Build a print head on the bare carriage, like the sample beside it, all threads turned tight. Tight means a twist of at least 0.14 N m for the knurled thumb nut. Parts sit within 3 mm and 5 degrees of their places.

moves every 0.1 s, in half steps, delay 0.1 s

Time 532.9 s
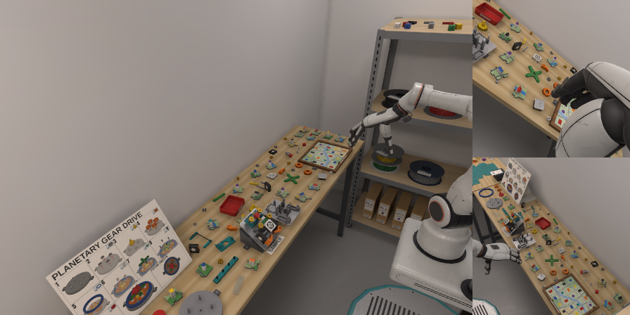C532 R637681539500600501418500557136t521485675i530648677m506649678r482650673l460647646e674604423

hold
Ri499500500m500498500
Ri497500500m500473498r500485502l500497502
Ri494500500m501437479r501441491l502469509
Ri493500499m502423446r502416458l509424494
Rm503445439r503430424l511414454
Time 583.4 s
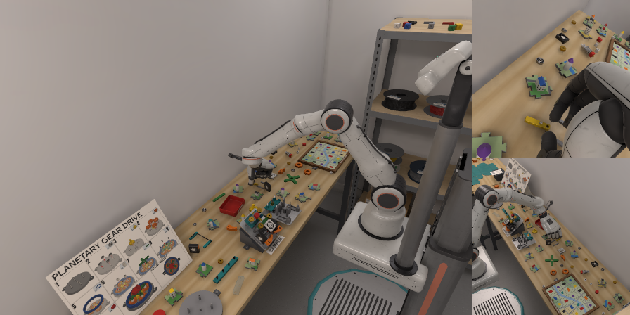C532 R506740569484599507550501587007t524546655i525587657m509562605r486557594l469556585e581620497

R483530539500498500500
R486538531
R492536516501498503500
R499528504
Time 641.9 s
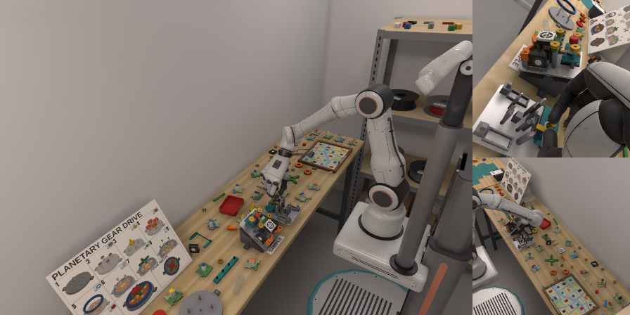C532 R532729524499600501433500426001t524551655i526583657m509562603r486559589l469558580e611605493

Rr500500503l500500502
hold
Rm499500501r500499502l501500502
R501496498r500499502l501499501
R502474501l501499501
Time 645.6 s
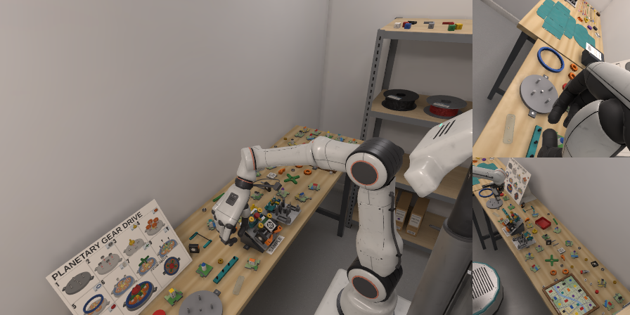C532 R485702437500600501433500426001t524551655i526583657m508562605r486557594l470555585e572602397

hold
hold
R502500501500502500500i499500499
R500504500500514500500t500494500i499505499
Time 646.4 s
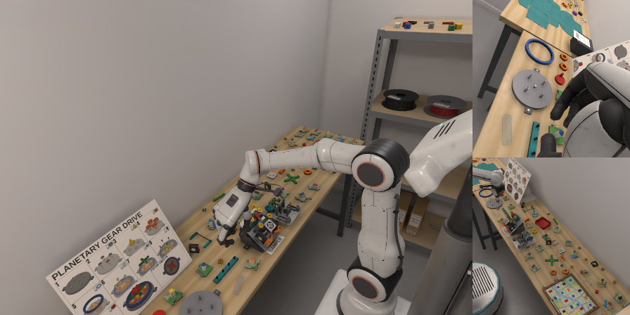C532 R484705438501600500416501446016t524541655i524593656m508562605r486557594l470555585e578601392

R501522496502564501500
R501520496503562503500
R503518497503560503500
R504516495504552501500
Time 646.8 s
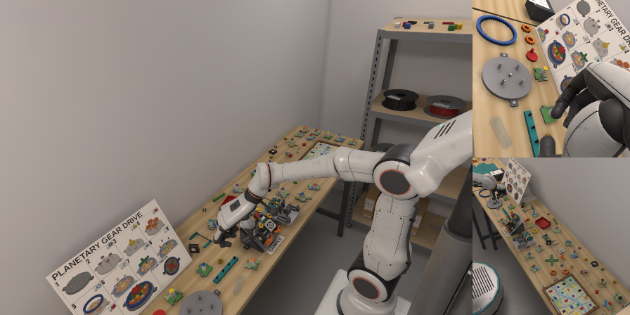C532 R484710437501600500400501491017t524539655i524593656m508562605r486557594l470555585e587601383

R504514495502546501500
R503512497502542501500
R503510497503538499500
R503508497503532499500
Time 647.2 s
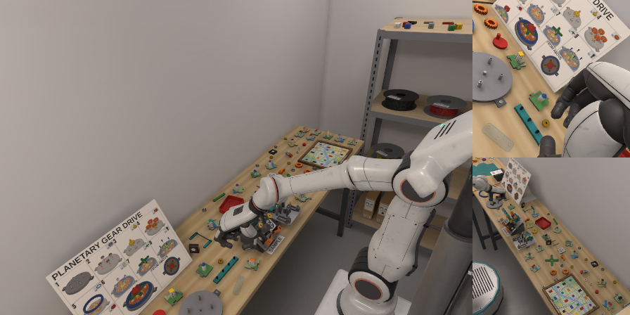C532 R485713436501600499403501526017t524539655i524593656m508562605r486557594l470555585e593602380

R503506497504528501500
R503506497502528501500
R503506497502528501500
R503508497503528499500
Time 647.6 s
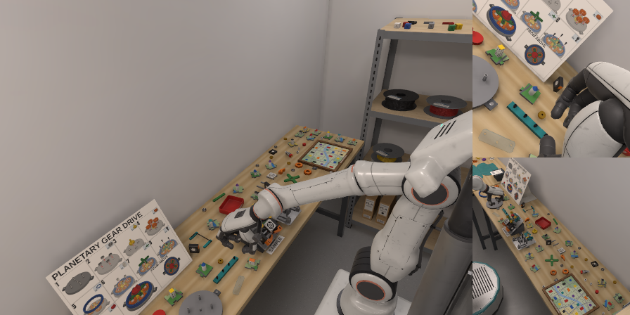C532 R485715436500600500412500547017t524539655i524593656m508562605r486557594l470555585e596602379

R503506497501528498500
R503506499500530500500
R503506497500532500500
R504508495501536498500
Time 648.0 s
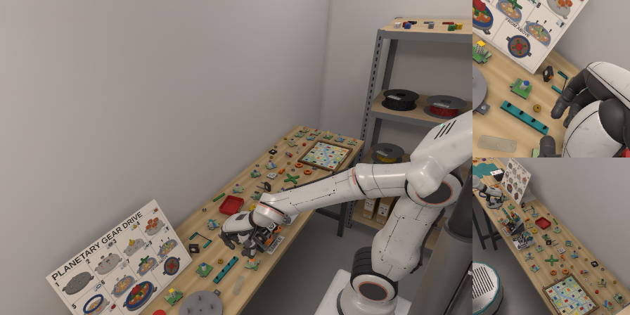C532 R485716435500600500424500565017t524539655i524593656m508562605r486557594l470555585e596602381

R504508495503542499500
R504510495502548501500
R505510493502554501500
R505512493501560498500
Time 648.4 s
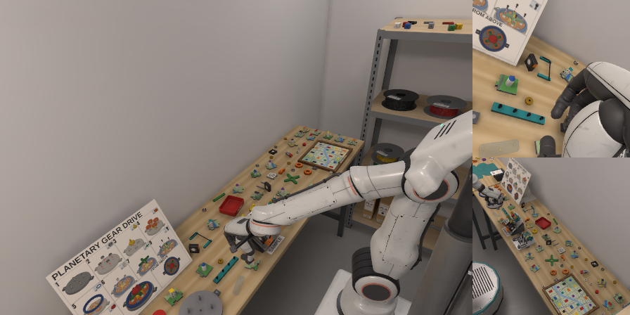C532 R486718433500600500451500587017t524539655i524593656m508562605r486557594l470555585e592601384

R505512491501562498500
R504512491501562498500
R504514491499562497500
R504514491499562497500
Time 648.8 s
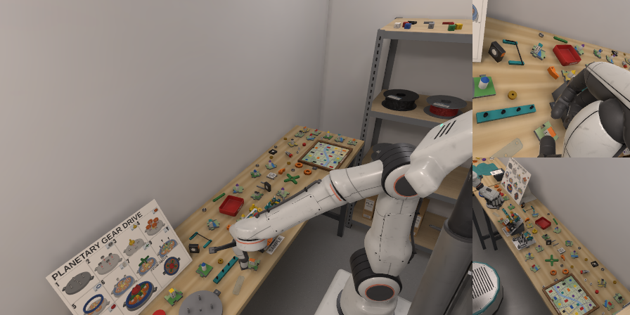C532 R487721431499600501496499600017t524539655i524593656m508562605r486557594l470555585e578601387

R502514488499562497500
R500514489498562499500
R500514489498562499500
R498514489498564499500
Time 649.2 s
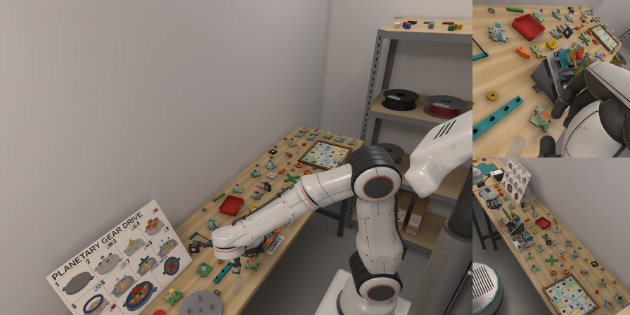C532 R487724429499600501542500591017t524539655i524593656m508562605r486557594l470555585e562604389

R495516490496564499500
R493516491496562499500
R491516490498562499500
R489516489498562499500
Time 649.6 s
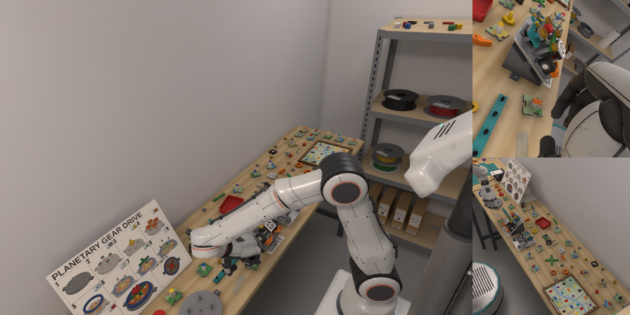C532 R485727427500600501579500561017t524539655i524593656m508562605r486557594l470555585e547609391

R486516491498562499500
R486518493497562501500
R484518492497562501500
R484520492497562501500
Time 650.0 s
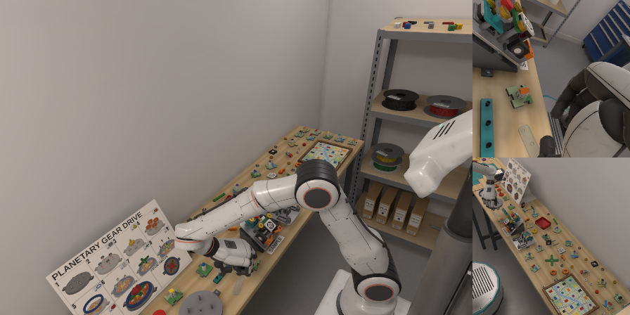C532 R482731425500600501598500518017t524539655i524593656m508562605r486557594l470555585e536615397

R483522494497562501500
R483526494497560501500
R487532495497558503500
R493526497497546503500
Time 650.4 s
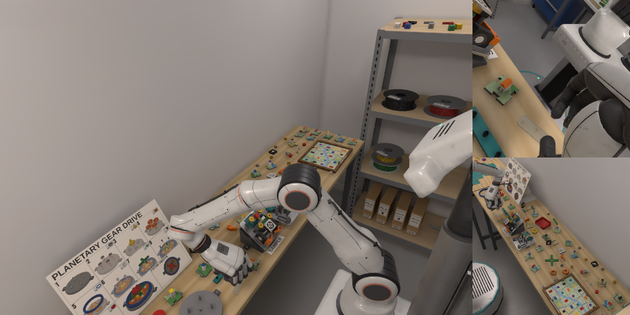C532 R477736423501600501596499471017t524539655i524593656m508562605r486557594l470555585e529622403

R498512499
R503500499499504504500
R503498499
hold
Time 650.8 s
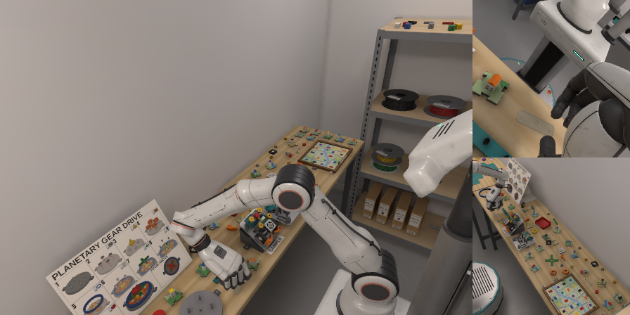C532 R477739423500600500590500457017t524539655i524593656m508562605r486557594l470555585e529622405

R509506504
R523518507
R533530510
R533538514500498500500
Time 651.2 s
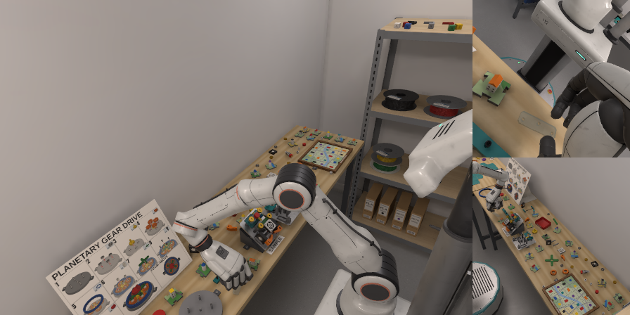C532 R479742424500600500590500457017t524539655i524593656m508562605r486557594l470555585e529622406

R527538514
R514530507
R504518501
hold
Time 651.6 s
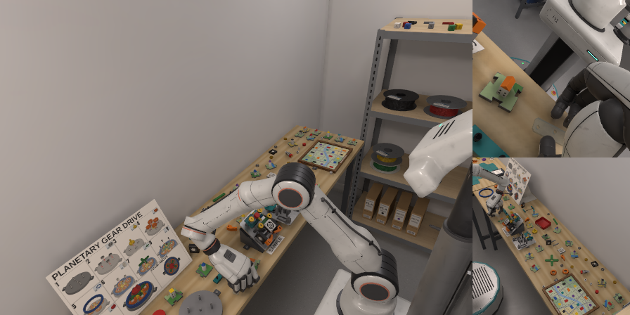C532 R483750426500600500591500458017t524539655i524593656m508562605r486557594l470555585e528624407

hold
hold
Rt500507499i500497500
Rt500509499i500495500
Rt500507500
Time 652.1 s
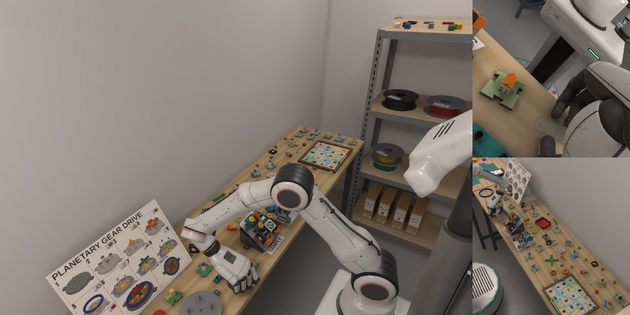C532 R483750426500600500591500458013t524543655i524592656m508562605r486557594l470555585e528624407

Rt500502500i500495500
Ri500495500
Ri500495500
Rt500502500i500495500
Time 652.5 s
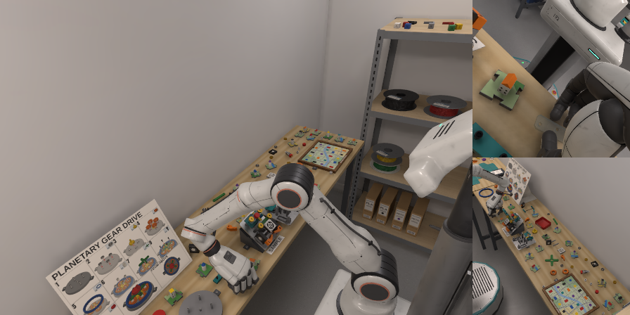C532 R483750426500600500591500458006t524547654i525587657m508562605r486557594l470555585e528624407

Rt500503500i500498500
Rt501500500i500498499
Rt501502498i501496497m500500497r500501497l501501498
Rt501504498i501494497m500500495r500500496l501501496
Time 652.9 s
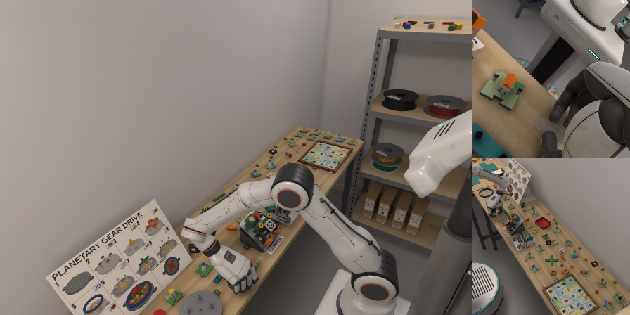C532 R483750426500600500591500458006t524547655i525586657m508562604r486557593l470555584e528624407

Rr500500496
Rm500500495r500500496l501501496
R504494501m500500496r500500496l501501496
R502486501t500506498m500500496r500500496
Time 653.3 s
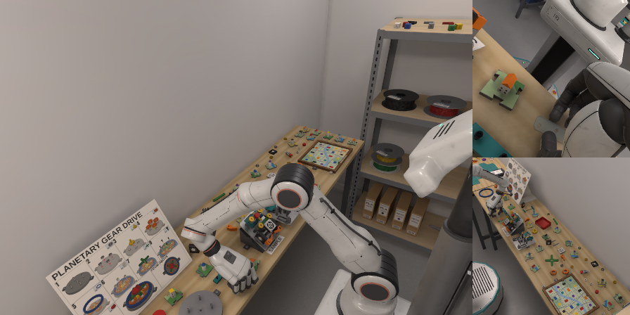C532 R483750426500600500591500458006t525546655i525585656m509562598r486557588l470557579e528623407

R503478499m500500496r500501496l500501497
R503472499m500500496r499501496l500501497
R503470499m501500496r499501496l500501497
R502474501m501501496r499501496l500501497
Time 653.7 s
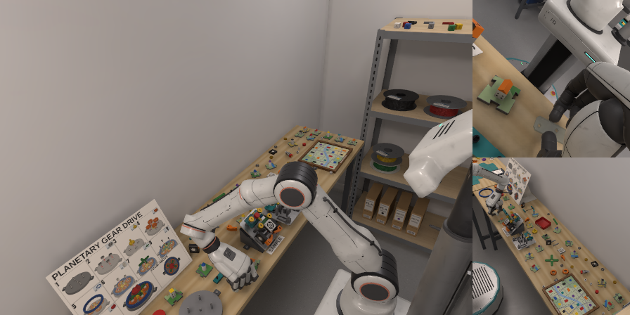C532 R483745426500600500591500458006t524546655i525586657m509562593r486558583l470558575e530621406

R502486501
Rm500502498r500502498l500501498
hold
hold
Rr499502499
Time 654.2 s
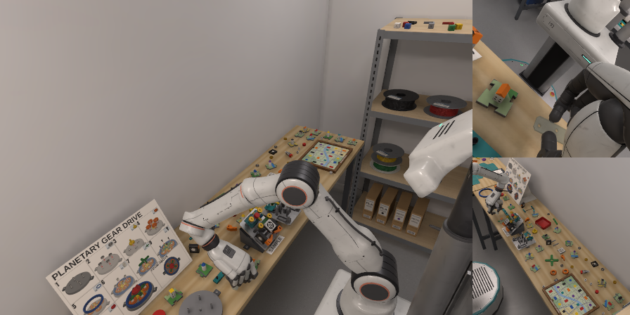C532 R483743426500600500591500458007t524546655i525586657m510564589r485561579l469560572e531621406

hold
R504498500
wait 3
R512476513500504500500
R524450526500506500500
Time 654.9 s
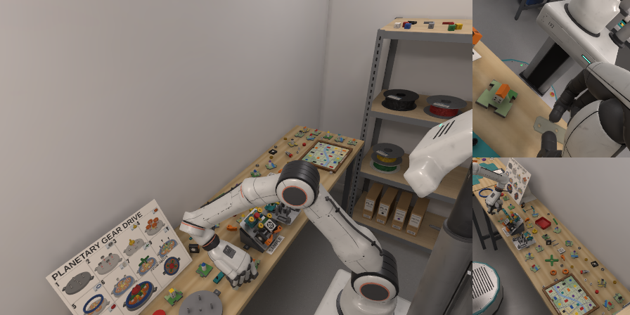C532 R484743426500600500591500458007t524546655i525586657m509564589r485561579l469560572e532620406

R540432547502510501500
R552428562502512501500
R557426575501514498500
R560430578501516498500
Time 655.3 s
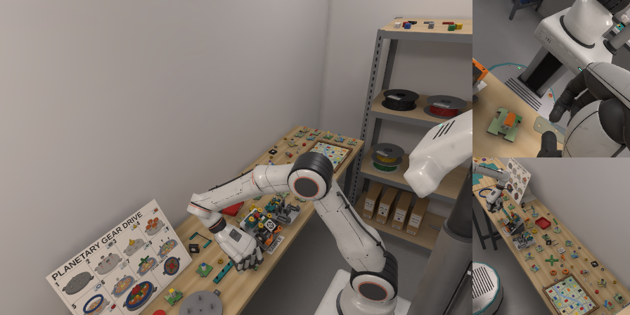C532 R493728438499600501587501451007t524546655i525586657m509564589r485561579l469560572e544613408

R560436580503516499500
R558440584503516497500
R558444590504516495500
R556452596503516497500
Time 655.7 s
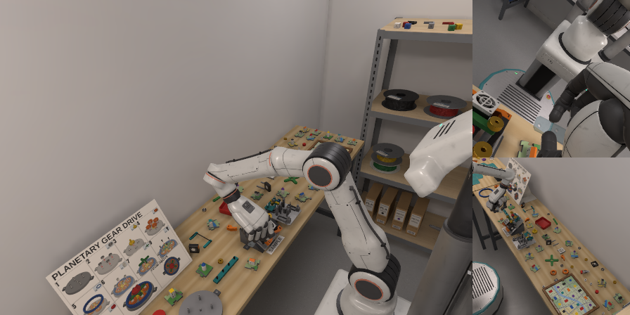C532 R505714456499600502580502440007t524546655i525586657m509564589r485561579l469560572e552611412

R552466601503512497500
R548480606503508497500
R542494610
R537506612
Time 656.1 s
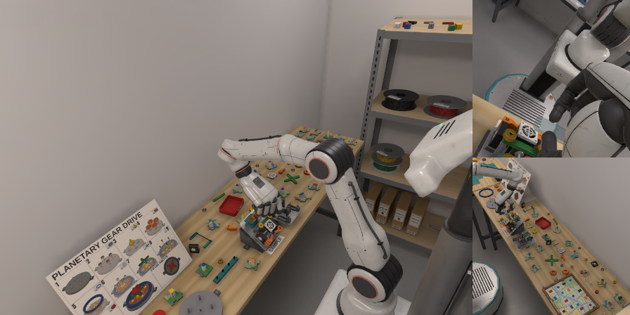C532 R516707478500600503575502434007t524546655i525586657m509564589r485561579l469560572e553615422

R532518614
R528526613
R525536610
R523546605
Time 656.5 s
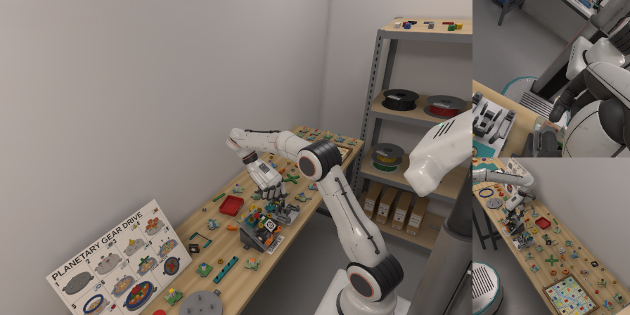C532 R522711503501600502575501434007t524546655i525586657m510564589r485561579l469560572e549626439

R520558595
R514562578
R509560550
R505550526
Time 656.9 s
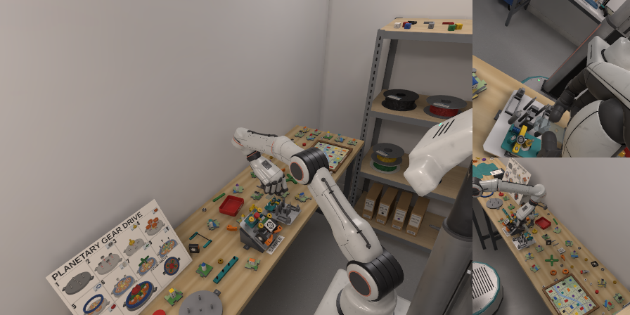C532 R526724522501600502575500434007t524546655i525586657m509564589r485561579l469560572e547641451

R501528509
R500508500
R501498498
hold
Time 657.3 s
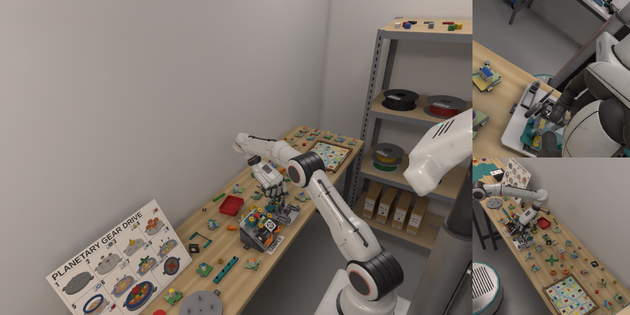C532 R526729524501600503575501434007t524546655i525586657m509564589r485561579l469560572e547642452

Rt501506497i501496499
hold
R499498497
hold
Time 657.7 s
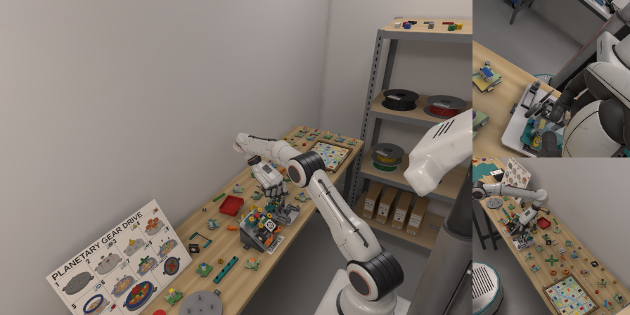C532 R526729524501600504575502434007t524547654i525586657m510564589r485561579l469560572e546642452

hold
hold
R501504498497504501500
R499508497495506502500
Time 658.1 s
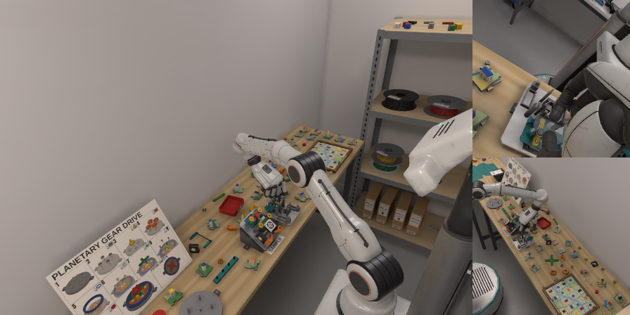C532 R526730524501600503574501433007t524547654i525586658m509564589r485561579l469560572e546643453

hold
hold
hold
hold
R501500498501496496500
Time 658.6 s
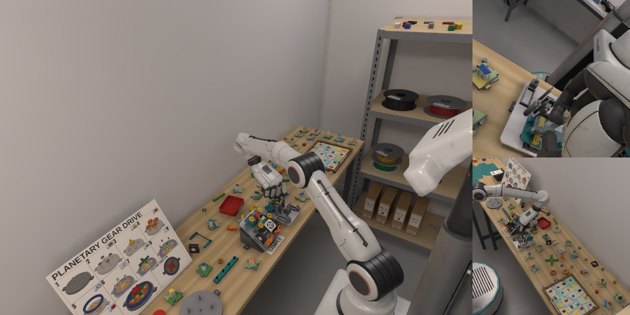C532 R526731524500600501573501432007t524547654i525586658m509564589r485561579l469560572e546644453

R501500498503494493500
hold
R501500496501500498500
hold
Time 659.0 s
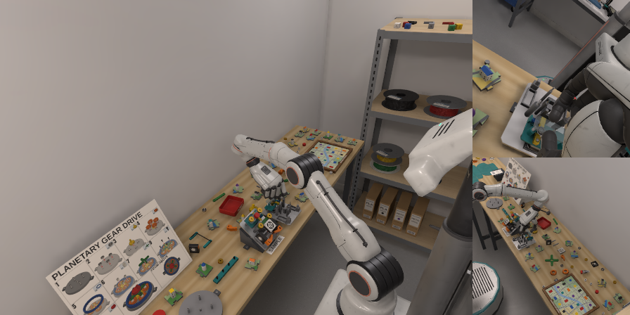C532 R526731524504600502575499434007t524547654i525586658m509564589r485561579l469560572e545645453

R501498498
hold
R503498499496504500500
R503500499491506501500
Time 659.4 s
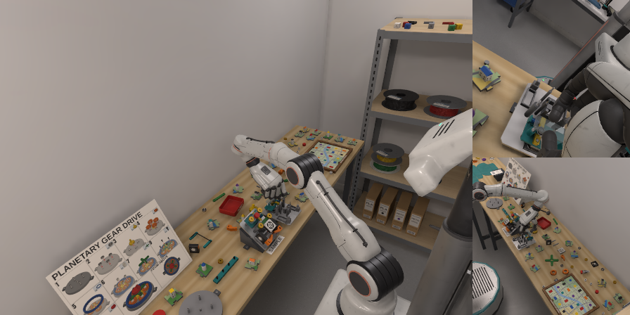C532 R526731524504600501574498433007t524547654i525586658m509564589r485561579l469560572e545646454

R502502501493504502500
R501502498
R501502496
R501502496
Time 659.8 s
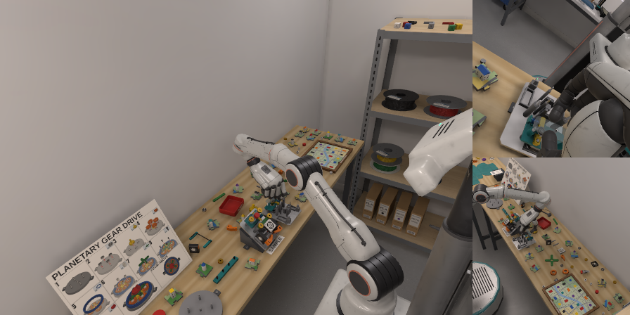C532 R526732524503600498573496432007t525547654i525586658m509564589r485561579l469560572e545648455

R501504498i501494497
R501506498
R501506498
R501506498
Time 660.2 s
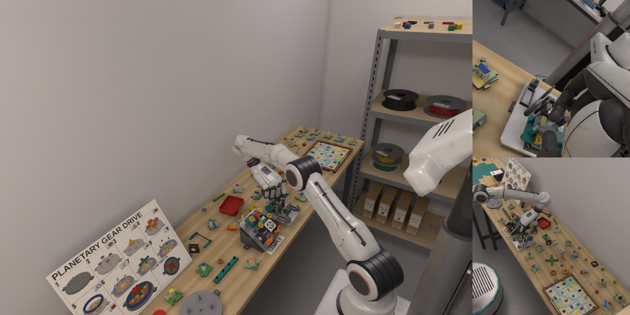C532 R526733524503600498573496432007t525547654i525586657m509564589r485561579l469560572e545649456

R501508498
R501498498
hold
hold
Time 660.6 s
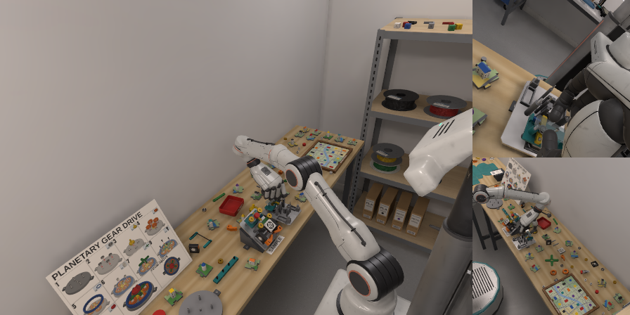C532 R526733524503600498573496432006t525548653i525586657m509564589r485561579l469560572e545649456

hold
hold
hold
Rt500503499
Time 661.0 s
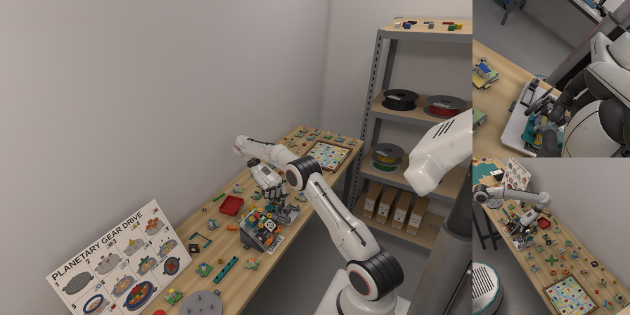C532 R526733524503600498573496432006t525548653i525586657m509564589r485561579l469560572e545649456

R501500498
R501502498
R501504498
R501508496
